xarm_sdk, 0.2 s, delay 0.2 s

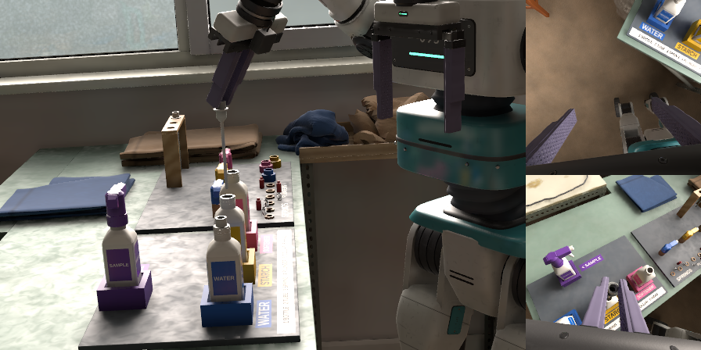R 488 -155 341, 14 -53 -84, -97 -25 0, 17. L 361 187 333, 0 0 -100, 0 -100 0, 128. Base. Camera 1236 1092 610, -53 -80 -27, -82 57 -6
right.set_servo_cartesian([488.0, -155.3, 340.8, 180.0, -32.9, -75.3])
right.set_gripper_position(112)
left.set_servo_cartesian([361.0, 187.1, 333.0, 180.0, 0.0, 0.1])
left.set_gripper_position(850)
base.move(0.0, 0.0, 0.0)

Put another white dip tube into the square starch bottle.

right.set_servo_cartesian([488.5, -155.9, 310.5, 179.9, -32.9, -75.3])
right.set_gripper_position(80)
left.set_servo_cartesian([361.1, 187.1, 333.0, 180.0, 0.0, 0.1])
base.move(-0.1, 0.0, 0.0)
